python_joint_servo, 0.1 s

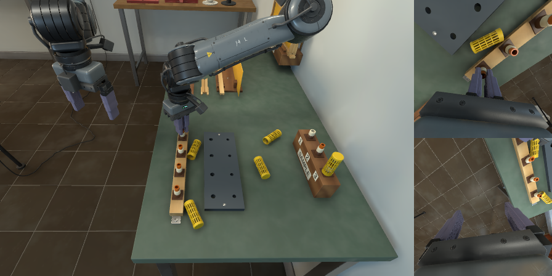R joints 11 -6 -41 99 8 -112 34, 392 36 221, 0 0 -100, 0 100 0, 94. L joints 22 47 -73 112 -65 -52 12, 234 198 63, 1 0 -100, 84 -54 1, 12. Torso joints 656. Base. Camera 732 436 576, -67 -20 -71, -31 95 3
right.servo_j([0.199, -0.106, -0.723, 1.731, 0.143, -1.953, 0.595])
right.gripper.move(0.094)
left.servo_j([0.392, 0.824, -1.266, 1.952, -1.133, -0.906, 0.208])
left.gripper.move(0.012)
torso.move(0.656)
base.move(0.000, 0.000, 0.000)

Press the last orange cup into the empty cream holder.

right.servo_j([0.199, -0.106, -0.723, 1.732, 0.143, -1.954, 0.595])
left.servo_j([0.394, 0.824, -1.267, 1.952, -1.134, -0.905, 0.201])
left.gripper.move(0.025)
